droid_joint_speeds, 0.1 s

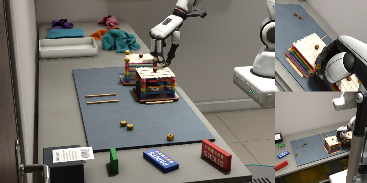R joints 25 -5 134 40 39 -92, 499 -89 139, -1 0 -100, 95 32 0, 7, tips 16 50 175, 34 82 177, 8 75 177, -14 60 80, -31 59 72. Torso joints 482. Base. Camera 981 1706 711, -18 -92 -36, -98 20 0

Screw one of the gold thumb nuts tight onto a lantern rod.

[0.00, 0.00, 0.00, 0.00, 0.00, 0.00, 1.00, 0.019, 0.004, -0.002, 0.000, 0.000, 0.000, 0.000, 0.000, 0.000, 0.000, 0.000, 0.000, 0.000, 0.000, 0.000, 0.000, 0.000, 0.000, 0.00]
